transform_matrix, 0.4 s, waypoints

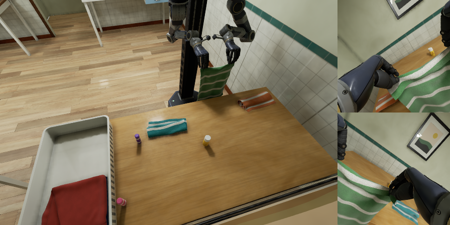R 381 -92 1093, 52 9 -85, 86 1 52, 0, tips 15 39 125, 21 53 126, 3 52 127, -13 47 122, -28 49 110. L 380 93 1092, 51 -9 -85, -86 -1 -52, 0, tips 17 -36 125, 22 -52 126, 4 -50 126, -12 -47 122, -28 -49 109. Base. Camera 1155 -548 1733, -58 14 -80, 25 97 -1
right matrix: -0.056 0.855 0.515 0.381 0.996 0.009 0.093 -0.092 0.075 0.518 -0.852 1.093; gripper: 0.000; thumb: 0.015 0.039 0.125; index: 0.021 0.053 0.126; middle: 0.003 0.052 0.127; ring: -0.013 0.047 0.122; little: -0.028 0.049 0.110
left matrix: -0.041 -0.857 0.514 0.380 -0.996 -0.005 -0.087 0.093 0.077 -0.516 -0.853 1.092; gripper: 0.000; thumb: 0.017 -0.036 0.125; index: 0.022 -0.052 0.126; middle: 0.004 -0.050 0.126; ring: -0.012 -0.047 0.122; little: -0.028 -0.049 0.109
base: 0.000 0.000 0.000

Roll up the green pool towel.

right matrix: -0.046 0.857 0.513 0.381 0.997 0.005 0.082 -0.092 0.068 0.515 -0.855 1.053; gripper: 0.001; thumb: 0.019 0.071 0.109; index: 0.019 0.035 0.118; middle: 0.005 0.039 0.120; ring: -0.013 0.048 0.122
left matrix: -0.043 -0.858 0.511 0.380 -0.996 -0.003 -0.088 0.093 0.077 -0.513 -0.855 1.052; thumb: 0.019 -0.070 0.109; index: 0.019 -0.031 0.116; middle: 0.005 -0.041 0.121; ring: -0.012 -0.048 0.122
